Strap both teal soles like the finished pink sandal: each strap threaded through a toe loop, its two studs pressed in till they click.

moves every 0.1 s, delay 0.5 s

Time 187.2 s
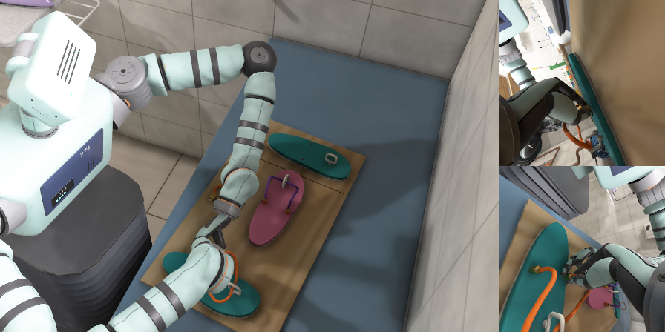C551 R485754390528595513457500590000t513531605i514544606m505537557e427711321 L486762392523551417596500527000t514468604i513451605m506462553e507696492

R500506499e501502501
R500506500m500500499
Rt504534482
hold
hold
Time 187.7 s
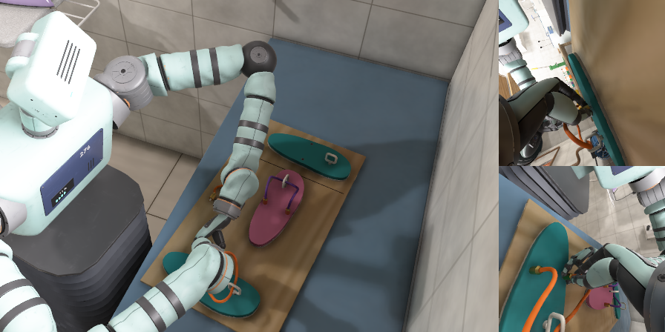C551 R484755390528595513457500590000t513531605i514545606m505537554e427711321 L485762392523551417596500527000t514468604i513451605m506462553e507696492

Rt505539477i509463474
R500506499t505540476i509462473
R500507500t505540475
R499508500i509461472
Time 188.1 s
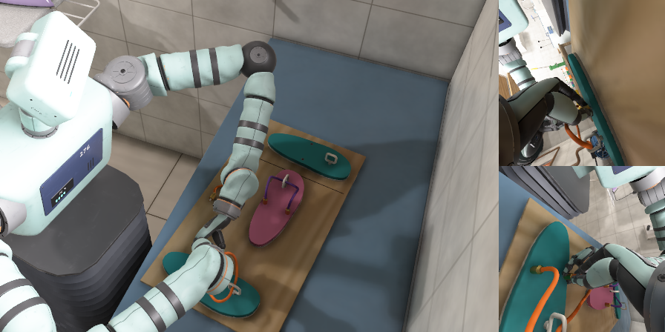C551 R484755390528595513457500590000t513532605i514545606m505538553e428711321 L485762392523551417596500527000t514469604i513451605m506462553e508696492

R500509500
R500510500
R500510500
hold
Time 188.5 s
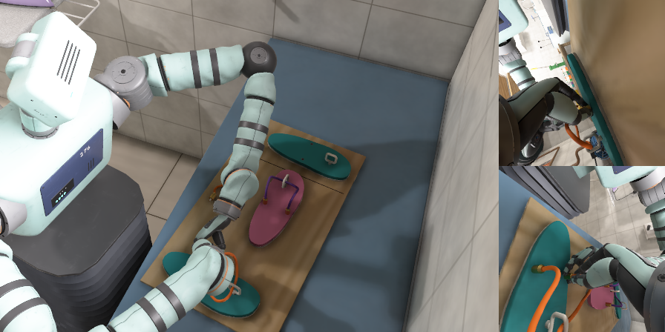C551 R485756390528595513457500590000t513532605i514545606m505538553e428711321 L486762392523552418596500527000t515469604i513451605m506462553e508696492

hold
Lt504473487i506527485
Lt501490497i501510497
Lt500501500i500499500
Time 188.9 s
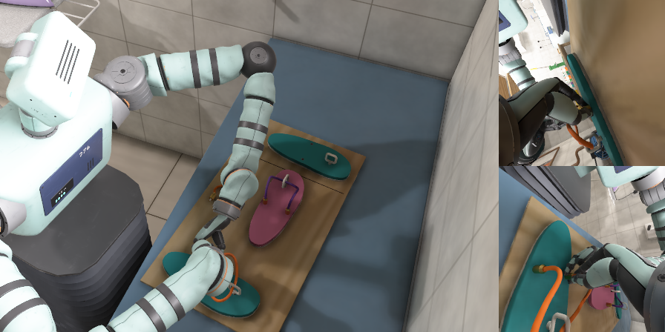C551 R485757390528595513457500590000t513532605i514545606m505538553e427712321 L485762392523552418596500527000t514469604i513451605m506462553e508697492

Lt500501500i500499500
R501509501 Lt501501500i500498500
Lt500501500i500498500
Lt500505499i500496500m500500501
Ri509464474 Lt499505499m500499503
Lm500501505
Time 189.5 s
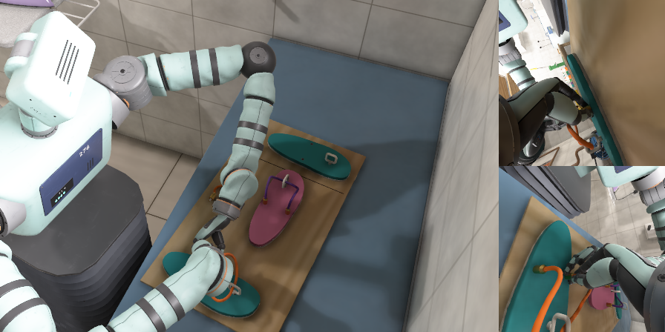C551 R484757390528595513457500590000t513532605i514545606m505538553e427712321 L485762392523552418596500527002t514470604i513450605m506462553e508697492

Lt499502500m500501503
Lt499500501m500501505
Lm500500504
R500509499 Lm500500504
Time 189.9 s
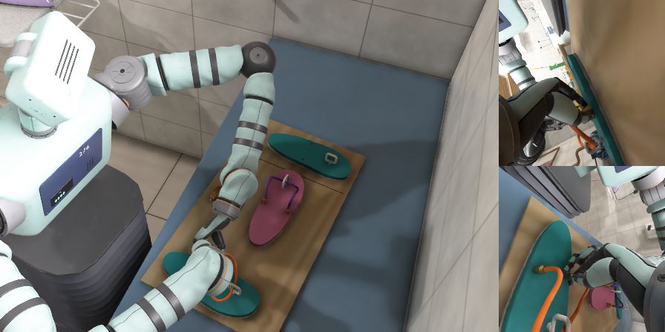C551 R484757390528595513457500590000t513533605i514542605m505538553e428712321 L485762392523551417596500527006t514473605i513447605m506462553e508697492

R501510499
R501510500
R501511500
R501512499
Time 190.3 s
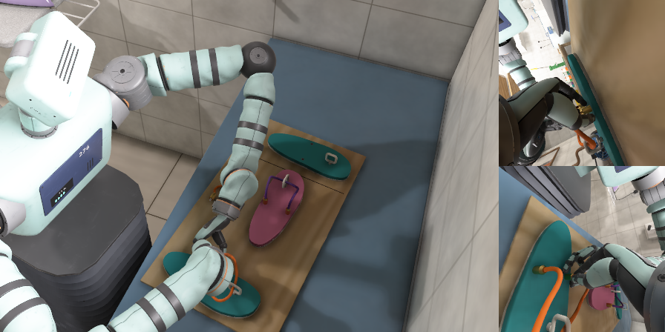C551 R485757390528595513457500590000t513533605i514542605m505538553e428712321 L485762392523551417596500527010t513477604i513445605m506463558e508697492

hold
R501512500
hold
hold
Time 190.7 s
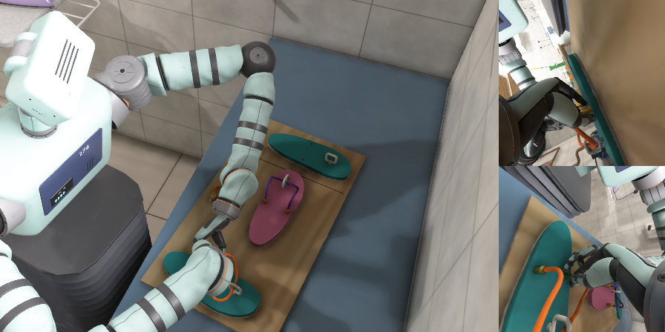C551 R485757391528595513457500590000t513533605i514542605m505538553e428712321 L485762392523551417596500527010t513477605i513445605m506463562e508697492

hold
hold
L501500500
L502500500
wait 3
R501510499i509464474
R501509499 L500500499
